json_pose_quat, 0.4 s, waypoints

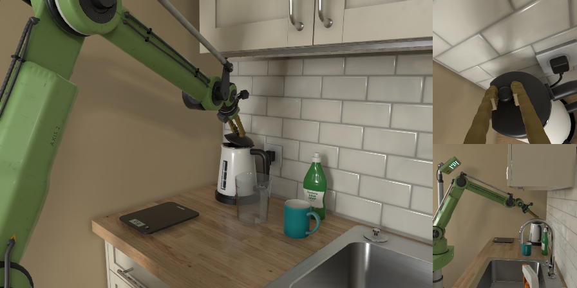R 953 307 268, 71 37 -60, 16 -92 -37, 21. Camera -2 -562 470, 68 71 -19, 72 -70 0
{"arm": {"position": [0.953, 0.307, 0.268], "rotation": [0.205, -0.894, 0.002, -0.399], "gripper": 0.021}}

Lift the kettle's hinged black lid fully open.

{"arm": {"position": [0.957, 0.287, 0.281], "rotation": [0.331, -0.865, 0.066, -0.371], "gripper": 0.001}}
